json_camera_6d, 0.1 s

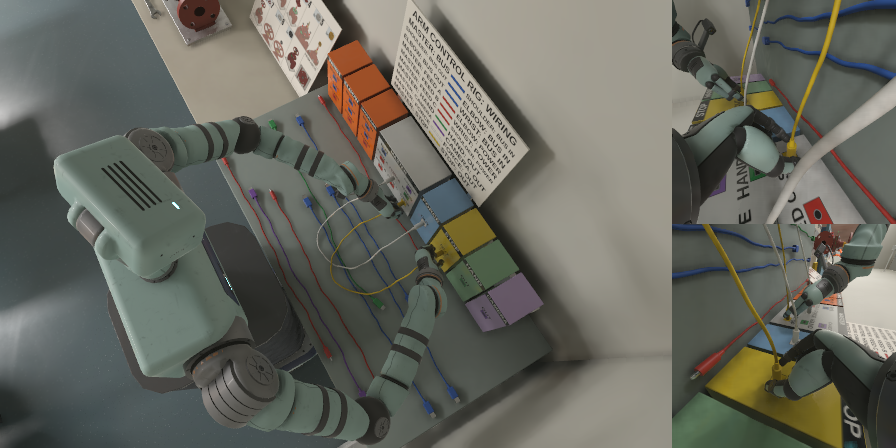R 269 84 1183, 64 -12 76, -48 -83 28, 15, tips 13 20 105, 13 59 106, 6 36 59. L 177 -53 1279, 62 -12 78, -50 -82 27, 14, tips 12 -20 105, 14 -58 106, 6 -36 59. Base. Camera 2058, 1 -32 -95
{"right": {"position": [0.269, 0.084, 1.183], "rotation": [-0.595, 0.543, 0.593, -0.480, -0.832, 0.280], "gripper": 0.015, "thumb": [0.013, 0.020, 0.105], "index": [0.013, 0.059, 0.106], "middle": [0.006, 0.036, 0.059]}, "left": {"position": [0.177, -0.053, 1.279], "rotation": [-0.610, 0.555, 0.566, -0.498, -0.824, 0.271], "gripper": 0.014, "thumb": [0.012, -0.020, 0.105], "index": [0.014, -0.058, 0.106], "middle": [0.006, -0.036, 0.059]}, "base": [0.000, 0.000, 0.000]}

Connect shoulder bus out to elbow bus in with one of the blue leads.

{"right": {"position": [0.269, 0.084, 1.183], "rotation": [-0.596, 0.543, 0.592, -0.480, -0.832, 0.280], "gripper": 0.016, "thumb": [0.013, 0.020, 0.105], "index": [0.013, 0.060, 0.106], "middle": [0.005, 0.037, 0.062]}, "left": {"position": [0.177, -0.053, 1.279], "rotation": [-0.610, 0.555, 0.565, -0.498, -0.824, 0.271], "gripper": 0.015, "thumb": [0.012, -0.019, 0.105], "index": [0.013, -0.059, 0.106], "middle": [0.005, -0.036, 0.062]}, "base": [0.000, 0.000, 0.000]}
